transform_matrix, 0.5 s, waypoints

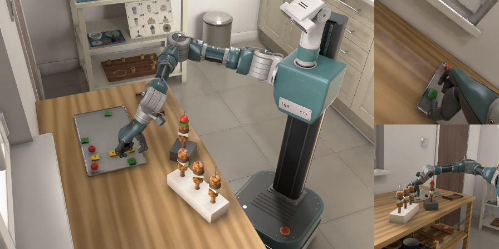R 612 -348 796, 5 12 -99, 91 -42 0, 25, tips 17 19 107, 17 74 107, 6 44 74, -10 40 66, -21 39 59. Base. Camera 1335 469 1820, -61 -48 -63, -63 78 2
matrix: 0.417 0.907 0.053 0.612 0.900 -0.420 0.115 -0.348 0.126 -0.001 -0.992 0.796; gripper: 0.025; thumb: 0.017 0.019 0.107; index: 0.017 0.074 0.107; middle: 0.006 0.044 0.074; ring: -0.010 0.040 0.066; little: -0.021 0.039 0.059
base: 0.000 0.000 0.000

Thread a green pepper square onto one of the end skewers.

matrix: 0.417 0.907 0.052 0.616 0.900 -0.421 0.115 -0.349 0.126 -0.001 -0.992 0.766; gripper: 0.022; thumb: 0.017 0.021 0.106; index: 0.017 0.071 0.107; little: -0.020 0.039 0.059
